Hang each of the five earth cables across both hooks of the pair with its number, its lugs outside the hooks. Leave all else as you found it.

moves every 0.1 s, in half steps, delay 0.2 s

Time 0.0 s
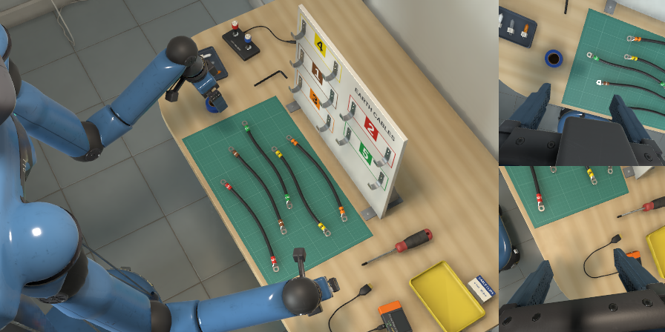C560 R531910404518591537592471525094e443873373 L468899537523596514559497419094e394873485

hold
B502499502
B507497508
B514495515
B520492522
B525490528
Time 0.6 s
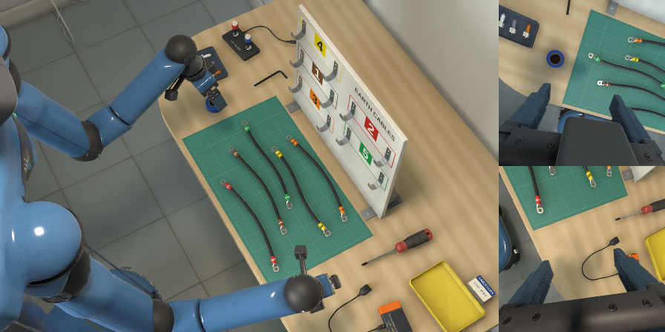C560 R533909406518591537592471527094e445873373 L467899539524596514560497420094e395873486

B529489533
B532488535
B532488536
B531488536
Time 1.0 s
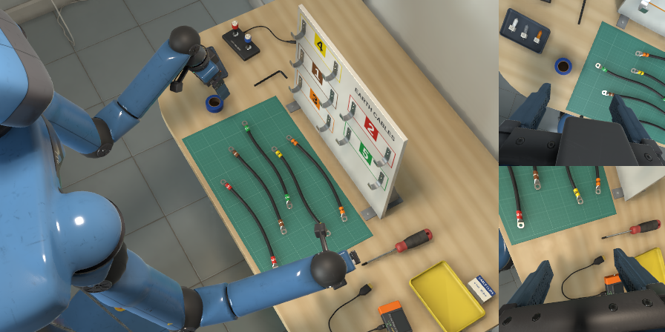C560 R546910422514591539589471535094e459873380 L468899548522596516567497426094e400873488

B529489533
B526490529
B520492523
B514494516
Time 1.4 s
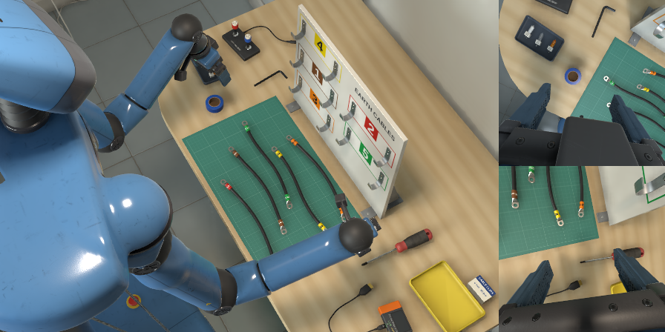C560 R558910441510591540585471544094e476873391 L468900558520596518574497433094e406873492

B508497509
hold
hold
hold
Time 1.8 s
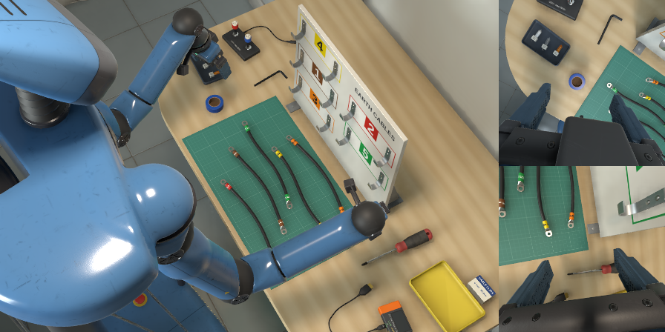C560 R563910449508591540583471548094e485873397 L468900563519596519577497436094e409873494

hold
hold
hold
R500508500e500510500 L500508500e500510500
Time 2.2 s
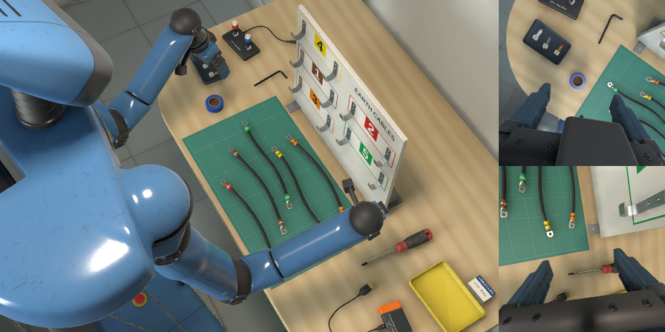C560 R562910449509591540583471548094e484873397 L467899562519596519577497436094e409873494

R498524499e500524500 L498524499e500524500
R498538499e500536500 L498538499e498536499
R500548500e498540499 L500548500e499542497
R500550500e498542499 L500550500e499542497
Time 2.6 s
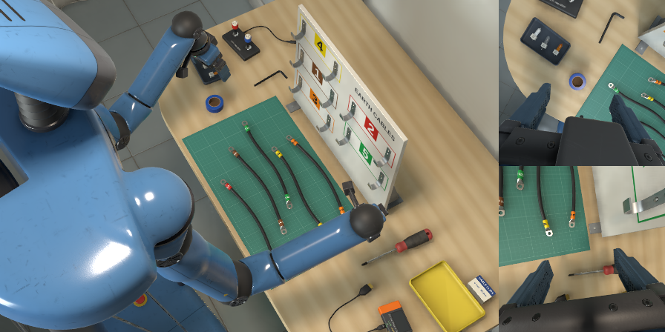C560 R562914449508591540583471548094e484876397 L467903562519596519577497436094e409875494

R500544500e500540500 L500544500e500542500
R500538500e500540500 L500540500e500540500
R500536500e500540500 L500536500e500540500
R500532500e502540501 L500530500e501540503
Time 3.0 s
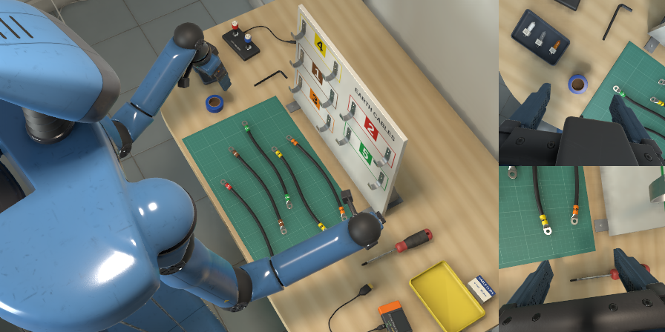C560 R562924449508591540583471548094e484885397 L467914562519596519577497436094e408884493

R500518500e502532501 L500518500e503532503
hold
hold
hold
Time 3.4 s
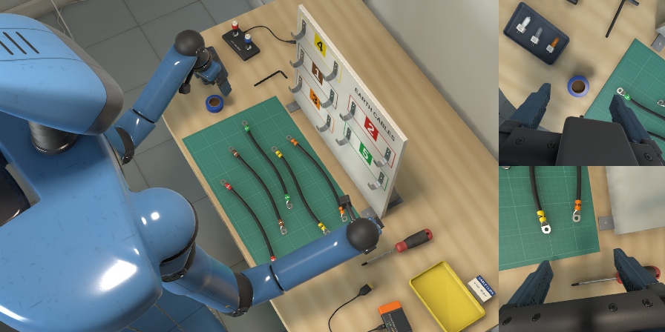C560 R562930449509591540583471548094e484893397 L467920562519596519577497436094e409893494

hold
hold
R492502510503500503460
R484502522505500508460
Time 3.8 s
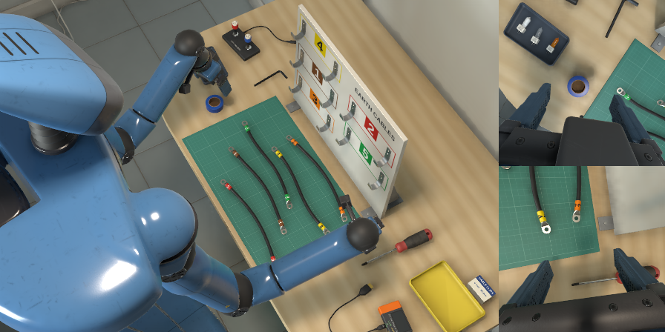C560 R562930449509591540583471548094e484893397 L467919562519596519577497436094e409893494

R471502540510500514460
R457502561516502521500
R453504577520502526500
R456502582522502527460
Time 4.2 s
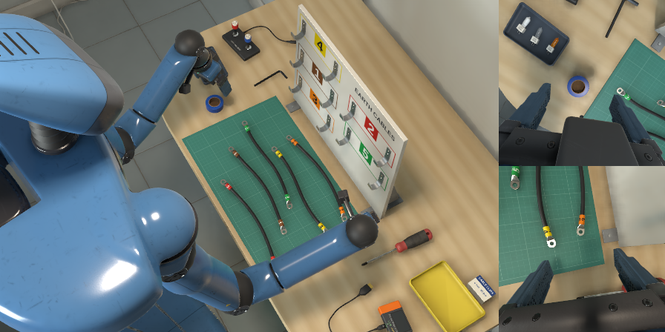C560 R557930456501589546585475546089e484893398 L467919562519596519577497436094e409893494

R462502586522504527460
R467504590525504526500
R472502594525504526500
R479502594525506526500
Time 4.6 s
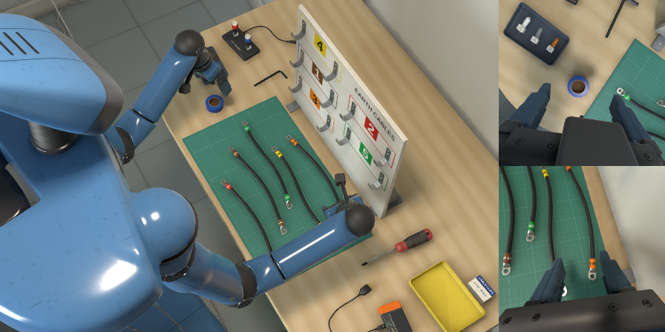C560 R548931474485579559590486541054e486892401 L467919562519596519577497436094e409893494

R486502593523508523500
R493502585520508520500
R497500561516506514500
R499500538510504508500
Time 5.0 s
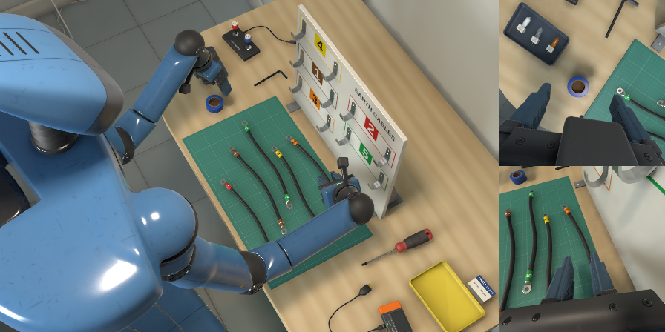C560 R544932495475564573594497535027e491889408 L467919562519596519577497436094e409893494

R500498517506502502500
R501498504
hold
hold
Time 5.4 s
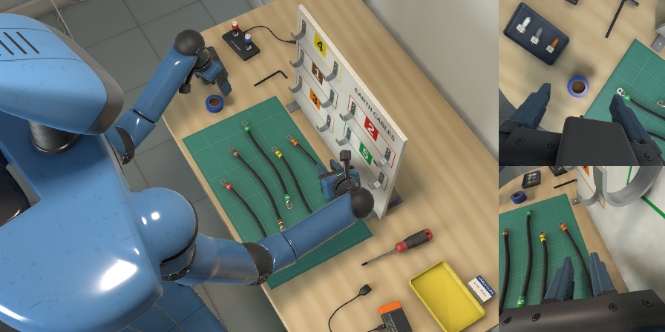C560 R543932502473558577594500533027e494886412 L467919563519596519577497436094e409893494

R499508502
R498518506500498500500
R497532508
R497542508500498500500
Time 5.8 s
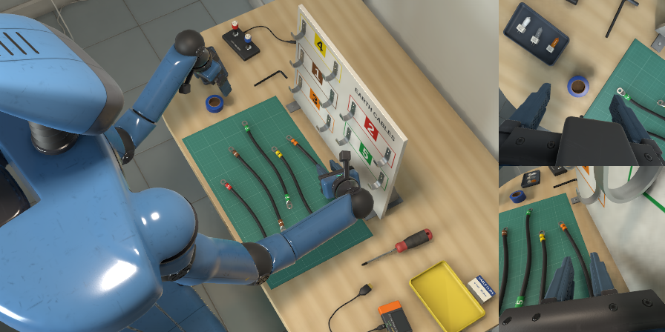C560 R543934502473557577594500533027e494886412 L467919562519596519577497436094e409893494

R499538504500498500500
R500524500
R501512498
hold
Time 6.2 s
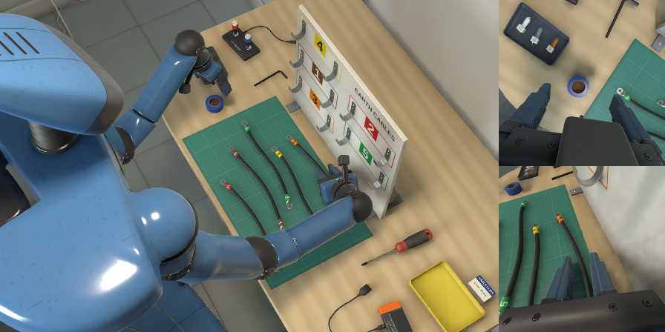C560 R543941504472557577594500535027e497884414 L467919563519596519577497436094e409893494

hold
R500500500500500500473
hold
hold
hold
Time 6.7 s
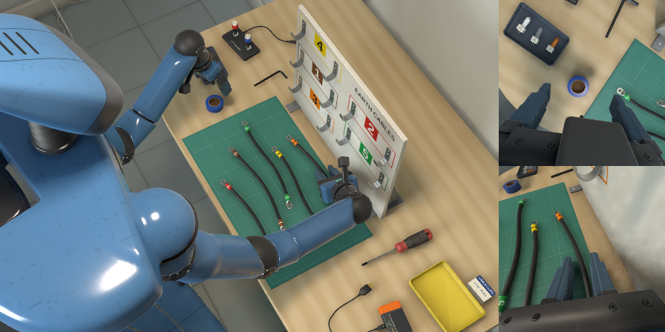C560 R543942504472557577594500535027e498883415 L467919562519596519577497436094e409893494

hold
hold
hold
hold
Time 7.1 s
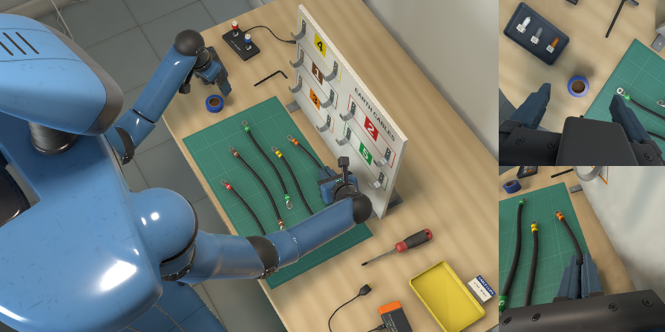C560 R543942504472557577594500535008e498883415 L467919562519596519577497436094e409893494

R500486500
R498474499501500496500
R492464497505500487500
R489454496508500477500
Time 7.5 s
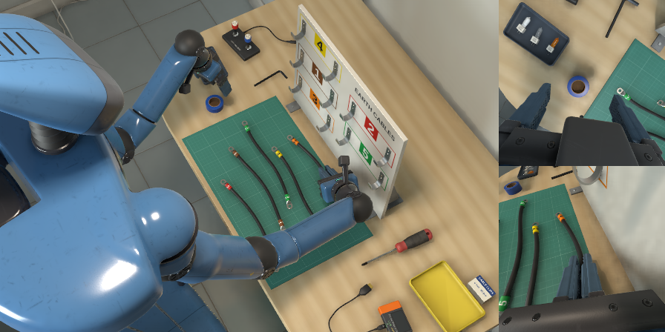C560 R543940504472557577594499535008e497884414 L467919563519596519577497436094e409893494

R484454496510500472500
R480456501513498469500
R477464511513496469500
R474470520513496469500
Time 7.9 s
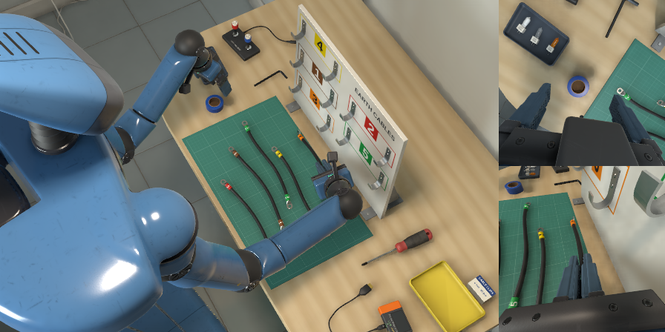C560 R540931503482557580592480534008e488890409 L467919562519596519577497436094e409893494

R473472527513496469500
R474474531513496469500
R474476531513496469500
R474478531515496469500
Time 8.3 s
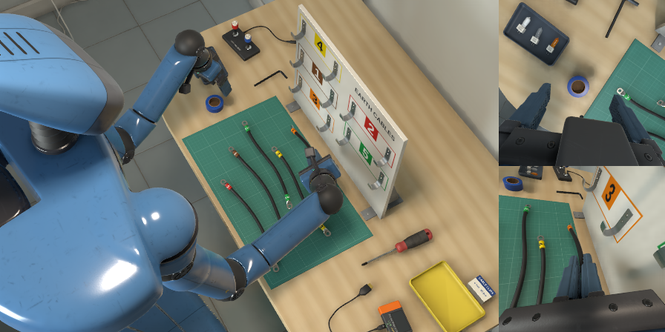C560 R535924508493552585583455534008e480893405 L467919563519596519577497436094e409893494

R477476534515494469500
R477478534513494469500
R479476535515496469500
R481478534515496469500
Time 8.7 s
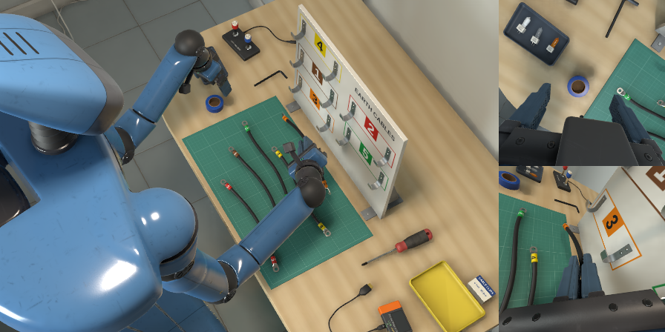C560 R530920515501543590568434531008e475895404 L467919562519596519577497436094e409893494

R481478534515496469500
R481480536515494469500
R483478536515494469500
R485478537517496470500
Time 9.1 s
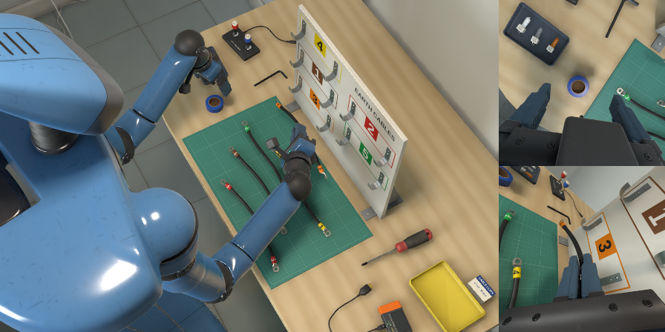C560 R525915523507532595549417525008e472895405 L467919562519596519577497436094e409893494

R485480535516496472500
R489482530513496475500
R490486522509496482500
R493492512506498489500
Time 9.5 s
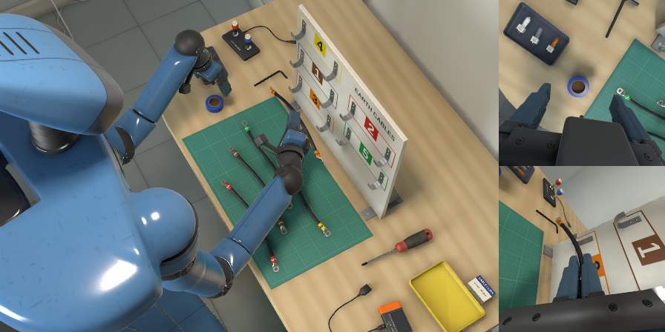C560 R522911531509519598528405516008e472895407 L467919563519596519577497436094e409893494

R498496506504500495500
R499498502
hold
hold
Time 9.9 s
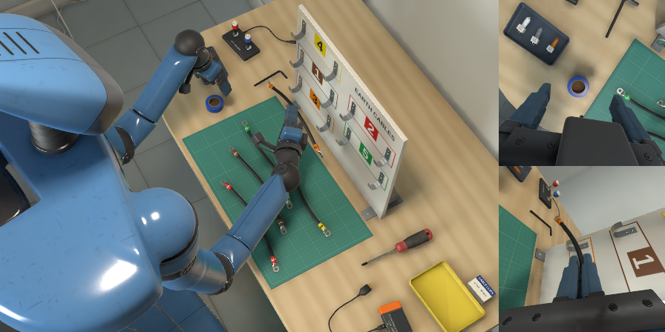C560 R521909534509514599521403512008e472894409 L467919563519596519577497436094e409893494

hold
hold
R498498499
hold
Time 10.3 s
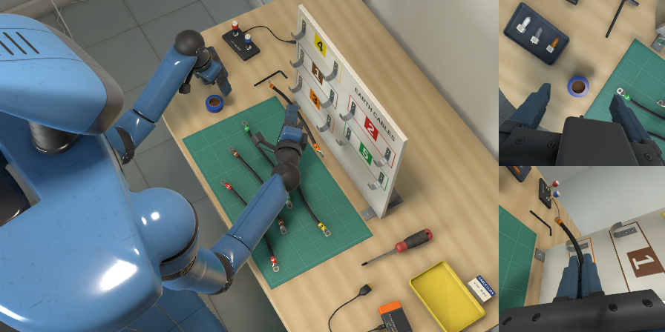C560 R521909534509514599521403512008e472894409 L467919563519596519577497436094e409893494

hold
hold
hold
hold
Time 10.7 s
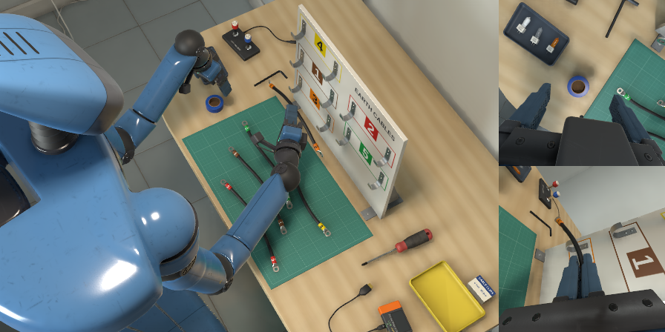C560 R521909534509514599521403512008e472894409 L467919562519596519577497436094e409893494

hold
hold
hold
hold
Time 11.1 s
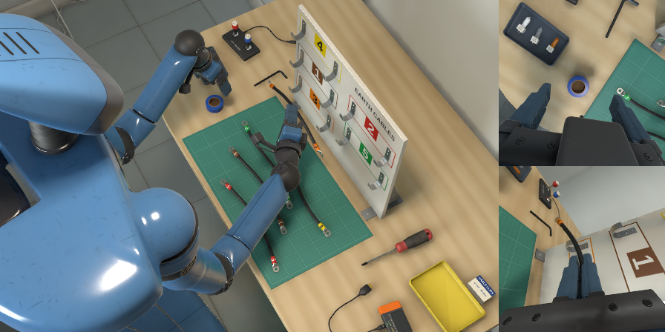C560 R521909534509514599521403512008e472894409 L467919563519596519577497436094e409893494

hold
hold
hold
hold
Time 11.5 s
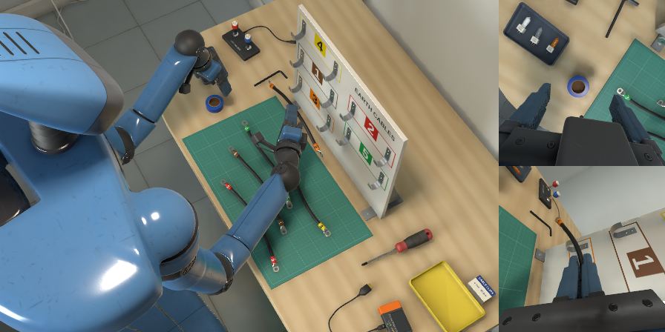C560 R521909534509514599521403512008e472894409 L467919563519596519577497436094e409893494

hold
hold
hold
hold
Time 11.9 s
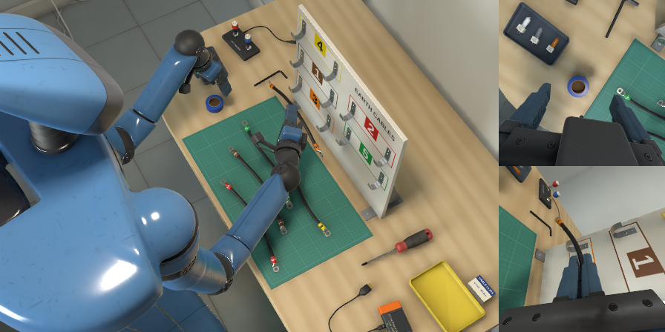C560 R521909534509514599521403512008e472894409 L467919563519596519577497436094e409893494

R512498507504500501500
R528496516508500503500
R539494522511500506500
R541496521511500506500
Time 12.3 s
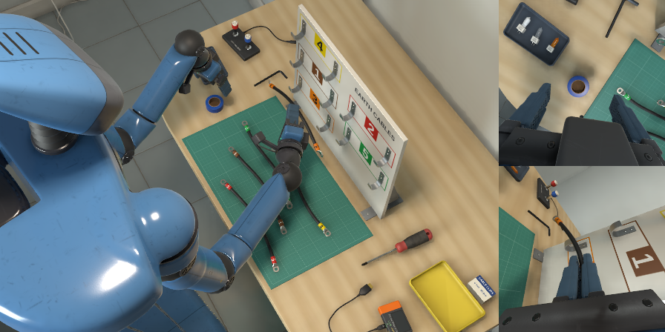C560 R523909535509512599522403510008e473894410 L467919562519596519577497436094e409893494

R536498519
R529502515
R518512509500502500500
R508524503
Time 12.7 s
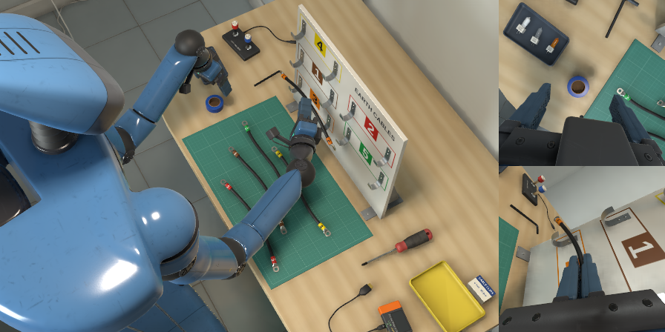C560 R531909540508507599525403505008e479890417 L467919563519596519577497436094e409893494

R502534501
R502540501
R500540500
R500532500
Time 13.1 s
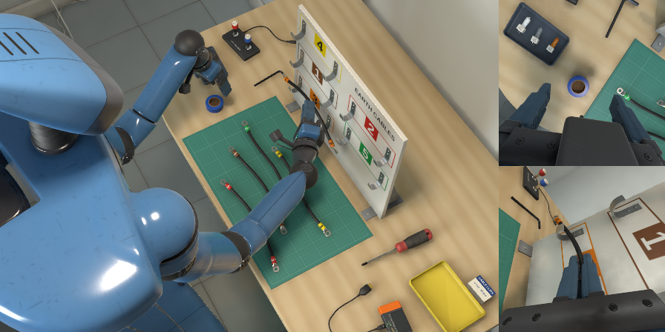C560 R533915541509507599525403505008e482888420 L467919562519596519577497436094e409893494

R498516499
R498506499
hold
hold
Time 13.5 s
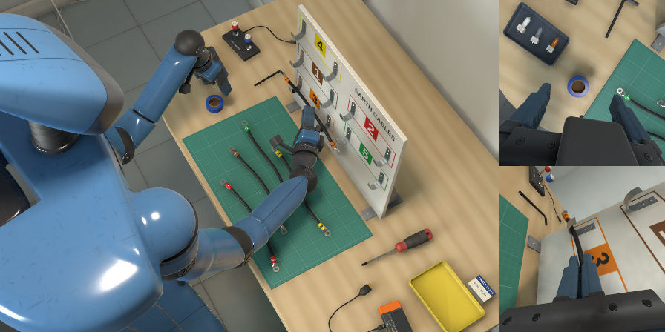C560 R533920541509507599525403505008e484887422 L467919563519596519577497436094e409893494

hold
hold
hold
hold
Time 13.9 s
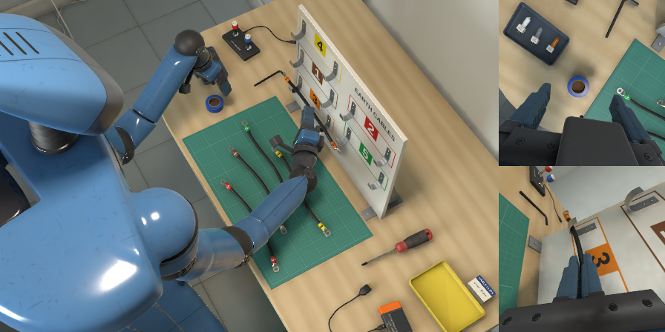C560 R533920541509507599525403505008e484886422 L467919562519596519577497436094e409893494

R501500498500500500512
hold
hold
hold
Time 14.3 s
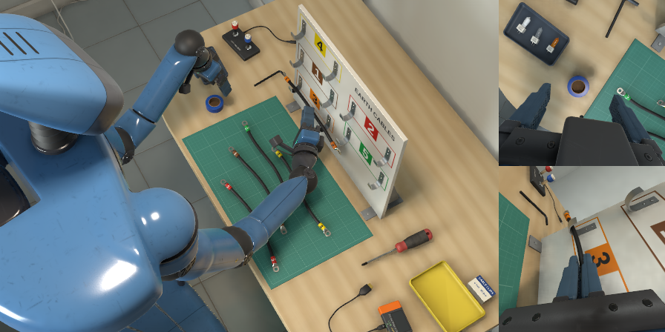C560 R533920540509507599525403505011e484886422 L467919562519596519577497436094e409893494

R494498498
R484496492
R468494482499500504500
R449492469498500510500
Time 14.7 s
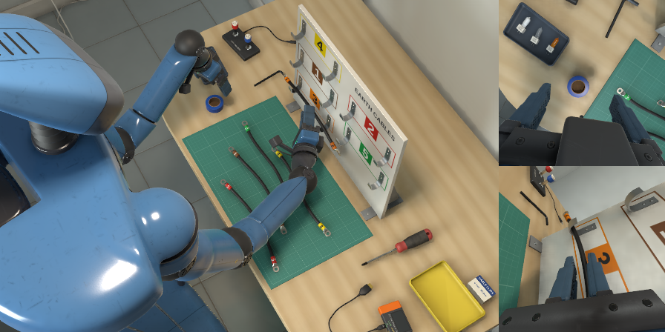C560 R532920540509507599525403505020e483887422 L467919563519596519577497436094e409893494

R448496462495500519507
R460504464492500529500
R476510472488500532500
R483512477488500534500
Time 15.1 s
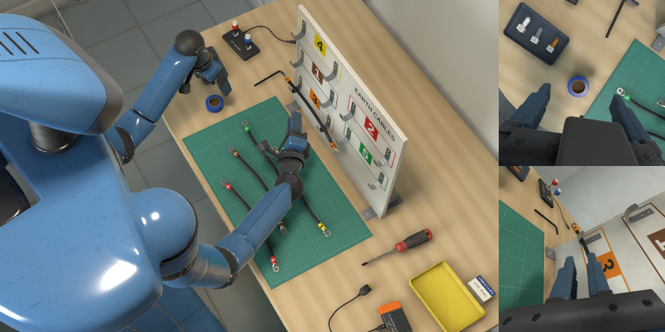C560 R522920533508512599535407508020e475893412 L467919562519596519577497436094e409893494

R485512477485500535500
R485514477483498534500
R485512477484498533500
R485512477482498532500
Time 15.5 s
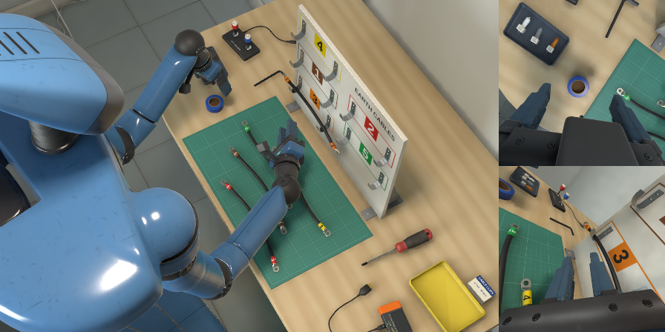C560 R518923528504524597558420517027e471895406 L467919563519596519577497436094e409893494

R483514477482498532500
R484514479480498531500
R484512479478496530500
R485510477479494529500
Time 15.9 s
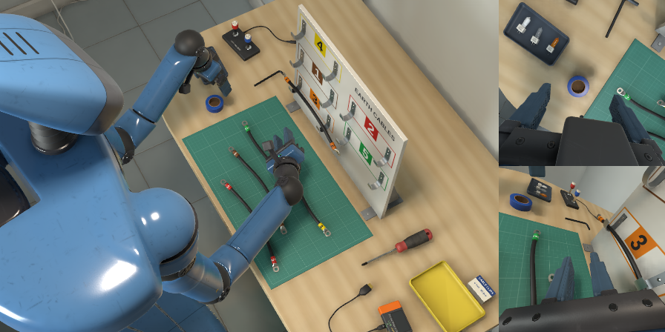C560 R515926523495536593575440528027e470895404 L467919562519596519577497436094e409893494

R485512477479494529500
R485512477477496528500
R485512477475494527500
R484512479475492527500
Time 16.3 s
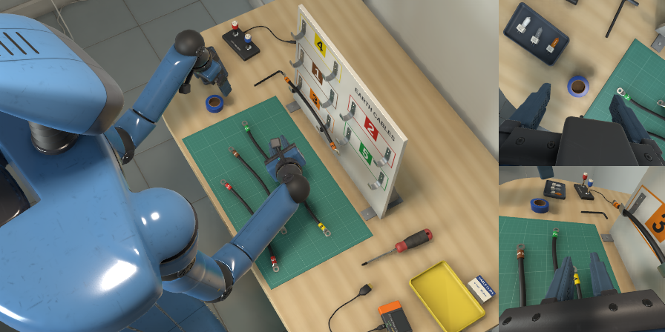C560 R511928518482549586585463538027e472895405 L467919562519596519577497436094e409893494

R486512480476492525500
R486510480477492522500
R489508483481494519500
R491506488487496512500
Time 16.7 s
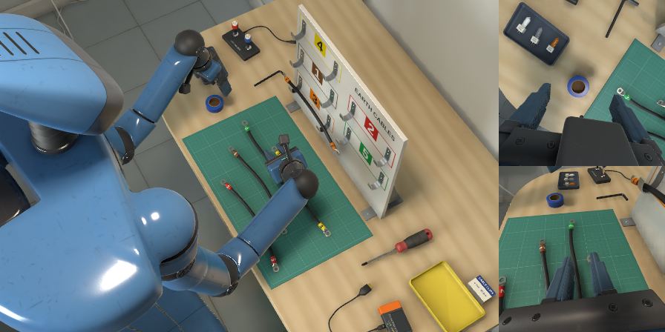C560 R508931513467558574587488547027e475894408 L467919562519596519577497436094e409893494

R496502494494498506500
R497502497497498503500
R498500499
hold
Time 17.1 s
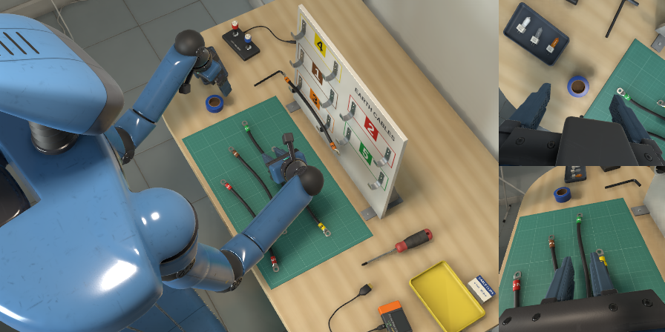C560 R507932511461561568587500550027e478893410 L467919562519596519577497436094e409893494

hold
R499508502
R499518504500498500500
R498532506500496500500
R501542504500496500500
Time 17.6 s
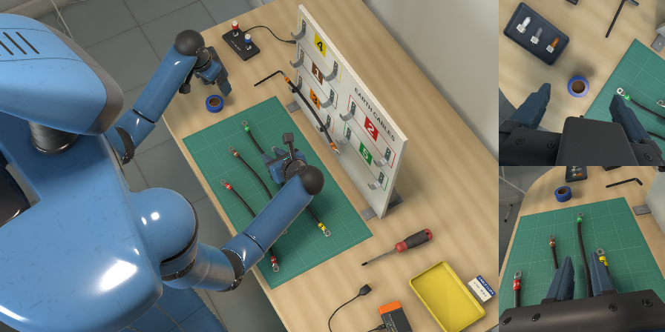C560 R506933511460562568586500550027e478892411 L467919562519596519577497436094e409893494

R501536503
R500524500
hold
R498502499
